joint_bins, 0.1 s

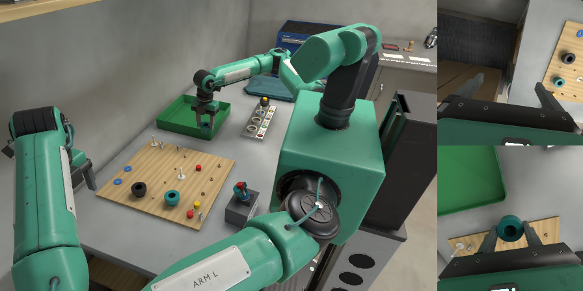R joints 97 61 -97 115 -88 87 -33, 515 -306 121, -1 0 -100, -100 6 1, 52. L joints 104 57 -84 100 -80 105 -136, 570 340 278, 1 0 -100, 0 -100 0, 110. Torso joints 547. Camera 118 619 767, 27 -75 -60, -94 -35 2

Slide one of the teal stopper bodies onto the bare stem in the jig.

130 141 126 131 128 129 119 103 128 128 128 128 128 128 128 255 127
